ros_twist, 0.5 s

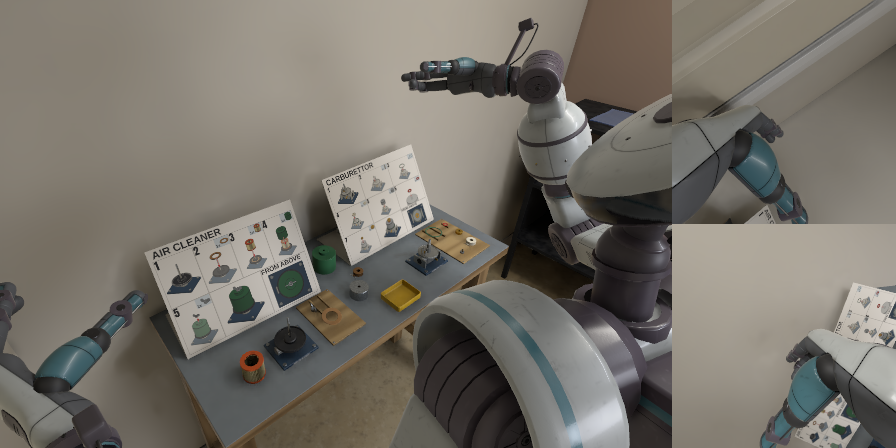R 659 -52 653, 26 96 7, 88 -21 -44, 103, tips 21 -14 152, 26 129 153, 5 90 145. L 274 625 562, 95 -31 6, -30 -95 -11, 119, tips 21 13 152, 30 -130 154, 6 -130 154. Base. Camera -160 453 914, 76 -29 -58, -36 -93 -1

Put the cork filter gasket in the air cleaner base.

right_twist: {linear: {x: 0.000, y: 0.000, z: 0.000}, angular: {x: 0.00, y: 0.00, z: 0.00}}
right_gripper: {position: 0.083}
right_thumb: {thumb_x: 0.000, thumb_y: 0.000, thumb_z: 0.000}
right_index: {index_x: -0.003, index_y: -0.005, index_z: 0.000}
right_middle: {middle_x: 0.003, middle_y: -0.025, middle_z: -0.058}
left_twist: {linear: {x: 0.000, y: 0.000, z: 0.000}, angular: {x: 0.00, y: 0.00, z: 0.00}}
left_gripper: {position: 0.119}
left_thumb: {thumb_x: 0.000, thumb_y: 0.000, thumb_z: 0.000}
left_index: {index_x: 0.000, index_y: 0.000, index_z: 0.000}
left_middle: {middle_x: 0.000, middle_y: 0.000, middle_z: 0.000}
cmd_vel: {linear: {x: 0.000, y: 0.000}, angular: {z: 0.000}}
